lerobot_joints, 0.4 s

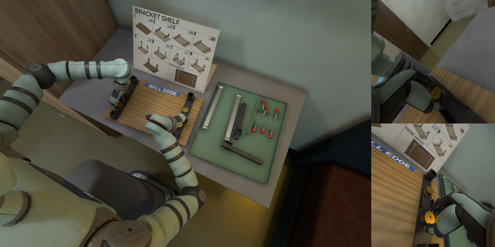R joints 37 22 -36 111 49 -131 115, 487 -125 37, 0 0 -100, 93 -38 0, 18, tips 9 23 104, 21 54 105, 5 52 105. L joints 77 43 -81 76 152 -126 -94, 450 188 35, 0 0 -100, 99 -13 0, 18, tips 16 -23 104, 19 -56 105, 5 -52 104. Torso joints 235. Base. Camera 235 -331 833, 31 22 -92, 46 -89 -5
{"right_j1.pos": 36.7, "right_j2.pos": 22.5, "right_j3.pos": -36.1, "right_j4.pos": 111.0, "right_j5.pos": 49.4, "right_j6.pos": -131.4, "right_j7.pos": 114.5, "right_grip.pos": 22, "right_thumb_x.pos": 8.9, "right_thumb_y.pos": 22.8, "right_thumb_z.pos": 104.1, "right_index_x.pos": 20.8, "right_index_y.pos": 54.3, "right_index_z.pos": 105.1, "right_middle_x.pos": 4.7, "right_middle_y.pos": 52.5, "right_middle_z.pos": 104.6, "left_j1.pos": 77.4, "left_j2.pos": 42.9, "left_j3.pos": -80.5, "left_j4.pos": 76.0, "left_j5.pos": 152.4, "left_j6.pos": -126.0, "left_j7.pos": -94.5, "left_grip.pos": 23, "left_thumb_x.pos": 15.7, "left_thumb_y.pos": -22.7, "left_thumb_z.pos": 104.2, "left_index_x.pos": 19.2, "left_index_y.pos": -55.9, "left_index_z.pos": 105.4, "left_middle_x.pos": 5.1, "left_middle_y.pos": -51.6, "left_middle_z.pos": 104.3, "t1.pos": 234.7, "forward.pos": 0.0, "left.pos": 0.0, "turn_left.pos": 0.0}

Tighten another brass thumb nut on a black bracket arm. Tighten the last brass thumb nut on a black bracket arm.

{"right_j1.pos": 36.7, "right_j2.pos": 22.1, "right_j3.pos": -36.0, "right_j4.pos": 110.8, "right_j5.pos": 49.3, "right_j6.pos": -132.0, "right_j7.pos": 115.1, "right_grip.pos": 28, "right_thumb_x.pos": 9.1, "right_thumb_y.pos": 19.7, "right_thumb_z.pos": 104.2, "right_index_x.pos": 21.1, "right_index_y.pos": 56.3, "right_index_z.pos": 105.2, "right_middle_x.pos": 4.7, "right_middle_y.pos": 55.0, "right_middle_z.pos": 104.7, "left_j1.pos": 77.5, "left_j2.pos": 43.0, "left_j3.pos": -80.5, "left_j4.pos": 76.3, "left_j5.pos": 152.3, "left_j6.pos": -126.0, "left_j7.pos": -94.4, "left_grip.pos": 28, "left_thumb_x.pos": 16.2, "left_thumb_y.pos": -21.3, "left_thumb_z.pos": 104.4, "left_index_x.pos": 19.3, "left_index_y.pos": -58.7, "left_index_z.pos": 105.4, "left_middle_x.pos": 4.9, "left_middle_y.pos": -54.8, "left_middle_z.pos": 104.2, "t1.pos": 234.7, "forward.pos": 0.0, "left.pos": 0.1, "turn_left.pos": 0.0}
